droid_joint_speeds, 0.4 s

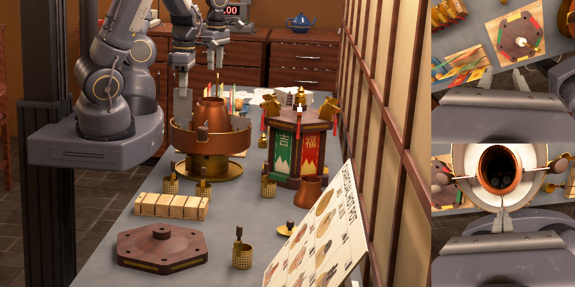R joints -32 29 31 118 -28 58 84, 239 45 239, 0 0 -100, -3 -100 0, 1. L joints 25 -5 -7 116 -20 60 -47, 285 410 261, 0 0 -100, -41 -91 0, 44. Torso joints 528. Base. Camera 560 -1842 651, -11 95 -28, 99 13 4

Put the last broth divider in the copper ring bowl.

[-0.04, 0.02, -0.04, 0.06, -0.07, -0.10, 0.08, 1.00, 0.00, 0.00, 0.00, 0.00, 0.00, 0.00, 0.00, 0.60, 0.000, 0.000, 0.000, 0.000]
